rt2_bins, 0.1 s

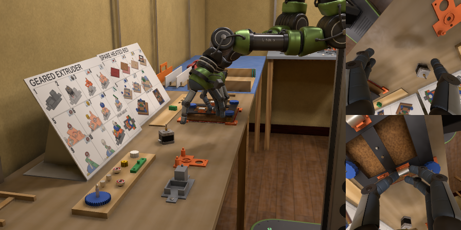R 376 57 52, -4 2 -100, -94 35 4, 14, tips 0 -17 145, 12 20 147, -12 9 144. L 370 328 97, 0 0 -100, 71 71 0, 122, tips 0 70 146, 12 -69 147, -12 -69 147. Base. Camera 146 1482 444, 26 -93 -28, -97 -26 -2

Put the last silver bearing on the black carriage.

0 128 128 128 128 128 128 214 128 127 128 128 129 128 128 129 128 128 128 128 128 128 128 9 128 128 128 128 128 128 128 128 128 128 128 128
